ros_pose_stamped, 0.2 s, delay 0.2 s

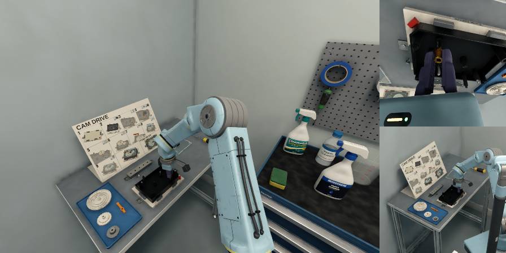R 574 33 70, 0 0 -100, -80 60 0, 12. Base. Camera 23 152 683, 79 -31 -53, -37 -93 0
pose: {position: {x: 0.5742, y: 0.0331, z: 0.0704}, orientation: {x: 0.445, y: -0.896, z: 0.000, w: 0.000}}
gripper: {position: 0.0118}
base: {forward: 0.0000, left: 0.0000, turn_left: 0.000}

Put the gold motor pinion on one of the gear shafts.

pose: {position: {x: 0.5744, y: 0.0329, z: 0.0599}, orientation: {x: 0.445, y: -0.895, z: 0.000, w: 0.000}}
gripper: {position: 0.0000}
base: {forward: -0.0002, left: 0.0000, turn_left: 0.000}
